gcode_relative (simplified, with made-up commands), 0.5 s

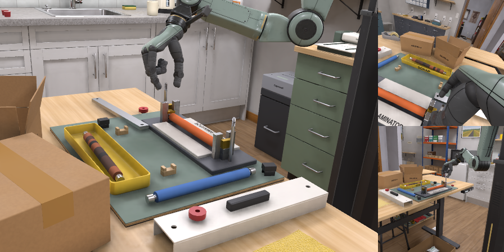R 564 5 130, -14 33 -93, 93 37 -1, 22, tips 20 27 149, 20 85 150, 8 51 88, -13 48 79. Base. Camera 714 1079 421, -19 -91 -36, -98 18 5

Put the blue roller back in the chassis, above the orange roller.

G91 G1 X-0.6 Y0.3 Z1.2 A0.0 B0.0 C0.0 S32.7
M100 (thumb) -1.0 -10.1 1.5
M100 (index) 1.1 11.1 1.6
M100 (middle) -1.3 3.5 15.7
